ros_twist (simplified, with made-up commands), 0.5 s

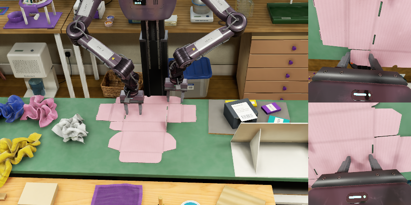R 454 -59 15, 0 0 -100, 1 -100 0, 56. L 356 141 16, 0 -7 -100, 1 -100 7, 57. Base. Camera 1765 204 1203, -76 -9 -65, -8 100 -5

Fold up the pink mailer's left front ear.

right_twist: {linear: {x: 0.000, y: 0.001, z: 0.000}, angular: {x: 0.00, y: 0.00, z: 0.00}}
right_gripper: {position: 0.056}
left_twist: {linear: {x: 0.000, y: -0.035, z: 0.066}, angular: {x: 0.00, y: 0.00, z: 0.00}}
left_gripper: {position: 0.056}
cmd_vel: {linear: {x: 0.000, y: 0.000}, angular: {z: 0.000}}
